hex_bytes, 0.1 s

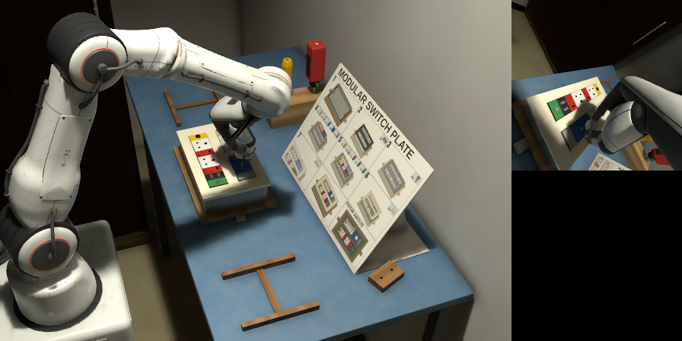R -44 1026 1208, 17 97 18, -71 -1 71, 11, tips 23 44 176, 22 87 178, 10 64 90, -14 61 80, -31 59 73. Base. Camera 1155, 0 67 74, 100 1 0

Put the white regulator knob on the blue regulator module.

8167F781F800800800FFF8007DA80D80083380D800800800800800800800800800800800800
